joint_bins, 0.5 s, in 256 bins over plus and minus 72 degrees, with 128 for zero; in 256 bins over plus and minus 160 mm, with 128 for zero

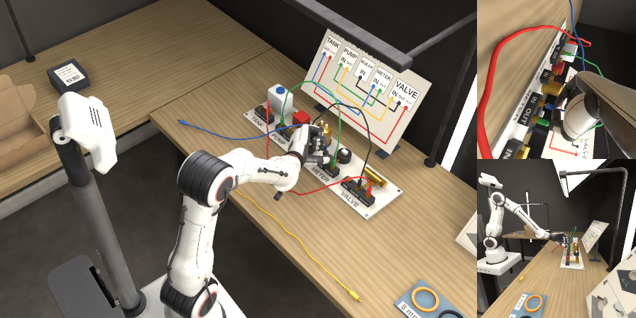R joints -18 12 127 -1 -34 -59, 705 195 86, 87 -26 -42, 28 96 0, 0, tips 23 53 154, 26 82 157, 9 61 99, -14 57 88, -30 56 80. Torso joints 429. Base. Camera -172 -608 1373, 36 55 -75, 81 -58 -3

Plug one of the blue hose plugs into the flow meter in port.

128 127 128 127 130 128 1 128 129 128 129 123 128 128 128 128 128 128 128 128 128 128 128 128 128 128
